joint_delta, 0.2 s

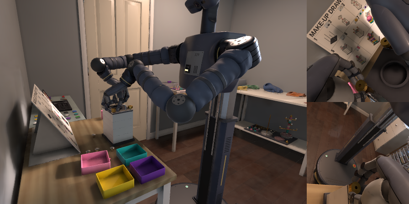R joints 76 46 -82 93 114 -103 -112, 428 -219 192, 0 0 -100, -95 31 0, 18, tips 17 30 124, 24 64 124, 6 63 124, -10 40 60, -21 40 54. L joints 56 7 -68 104 25 -94 58, 493 -86 192, 0 0 -100, -95 31 -1, 18, tips 13 -30 124, 23 -64 125, 6 -62 124, -10 -40 60, -21 -40 54. Torso joints 757. Base. Camera 650 679 437, -41 -87 -26, -91 42 3

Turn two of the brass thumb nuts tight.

R487531515515515551578485t500510498i500499500m500498499r500501497l500501499 L508524504501555562405485t503490497i500503499m500501499r500499497l500500499 B500500500
